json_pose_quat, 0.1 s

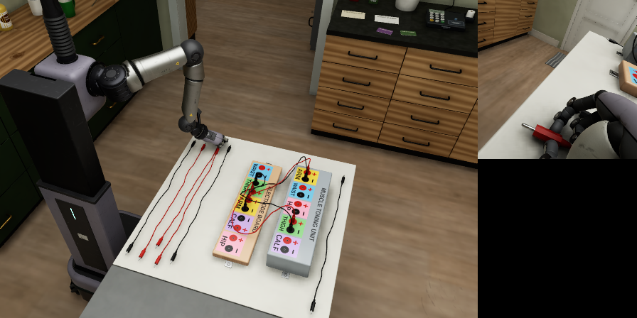R 327 -419 0, 47 0 -88, 1 -100 0, 1, tips 14 29 90, 18 47 92, 5 38 53, -8 36 48. Base. Camera -890 -952 1185, 68 25 -69, 35 -94 1
{"arm": {"position": [0.327, -0.419, 0.000], "rotation": [0.000, -0.970, -0.006, -0.244], "gripper": 0.001, "thumb": [0.014, 0.029, 0.090], "index": [0.018, 0.047, 0.092], "middle": [0.005, 0.038, 0.053], "ring": [-0.008, 0.036, 0.048]}, "base": [0.000, 0.000, 0.000]}

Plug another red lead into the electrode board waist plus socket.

{"arm": {"position": [0.323, -0.421, 0.025], "rotation": [0.000, -0.971, -0.008, -0.240], "gripper": 0.000, "thumb": [0.016, 0.040, 0.084], "index": [0.017, 0.037, 0.085], "ring": [-0.008, 0.035, 0.048]}}
